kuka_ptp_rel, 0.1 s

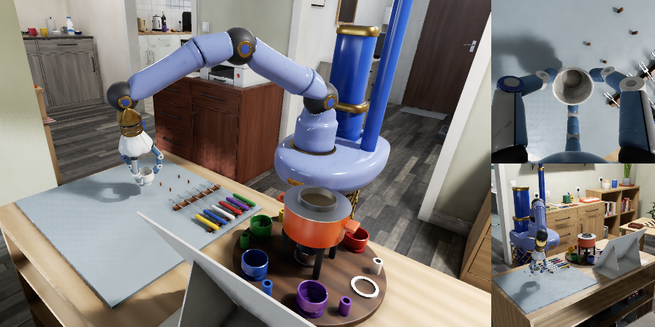R joints 27 56 -3 62 -8 70 -127, 537 -310 81, -21 -9 -97, -22 98 -5, 52, tips 0 -34 146, 29 17 146, -29 17 146. Torso joints 462. Base. Camera 1013 420 531, -72 -54 -44, -62 79 6

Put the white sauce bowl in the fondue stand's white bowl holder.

PTP_REL {A1 -1.45, A2 -0.30, A3 0.50, A4 -1.41, A5 -0.30, A6 1.83, A7 0.10}
GRIP(36.5)
